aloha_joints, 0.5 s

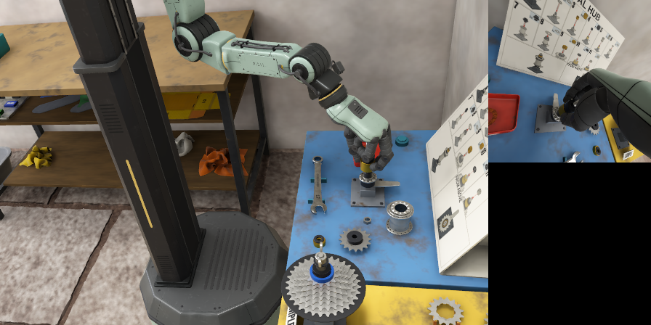R joints 32 3 94 2 -59 -3, 542 -258 927, 1 -1 -100, 87 -49 2, 24, tips 19 34 148, 31 77 150, 7 77 150, -14 52 67. Torso joints 839. Base. Camera 491 -1179 1679, -20 76 -62, 98 14 -14
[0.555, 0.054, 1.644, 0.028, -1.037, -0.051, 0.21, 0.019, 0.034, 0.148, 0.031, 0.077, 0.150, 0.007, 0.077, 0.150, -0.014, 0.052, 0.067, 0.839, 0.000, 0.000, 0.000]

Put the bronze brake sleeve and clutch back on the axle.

[0.555, 0.054, 1.575, 0.029, -0.964, -0.053, 0.08, 0.018, 0.051, 0.143, 0.030, 0.068, 0.148, 0.007, 0.068, 0.147, -0.014, 0.052, 0.067, 0.839, 0.000, 0.000, 0.000]
